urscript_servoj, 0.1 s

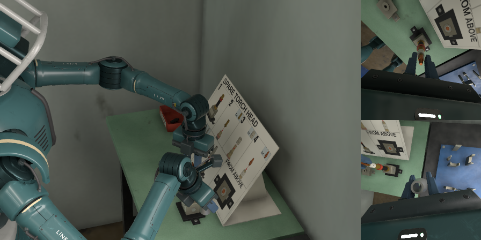R joints 47 46 -40 112 -126 85 24, 524 -206 215, 49 20 -85, 38 -92 0, 26. L joints 82 5 -84 62 -100 92 -80, 539 -3 171, 0 0 -100, 69 -72 0, 20. Torso joints 441. Base. Camera 147 -1245 1239, 22 79 -57, 97 -26 2
servoj([0.8265, 0.8020, -0.6955, 1.9586, -2.1943, 1.4878, 0.4129]) # right
rq_move(194) # right
servoj([1.4327, 0.0868, -1.4575, 1.0824, -1.7378, 1.5972, -1.3898]) # left
rq_move(209) # left
set_torso([0.441])
set_base([0.000, 0.000, 0.0000])

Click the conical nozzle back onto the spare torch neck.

servoj([0.8267, 0.8024, -0.6951, 1.9595, -2.1938, 1.4884, 0.4133]) # right
rq_move(255) # right
servoj([1.4235, 0.0865, -1.4412, 1.0832, -1.7523, 1.6055, -0.9116]) # left
set_base([0.000, 0.000, 0.0002])
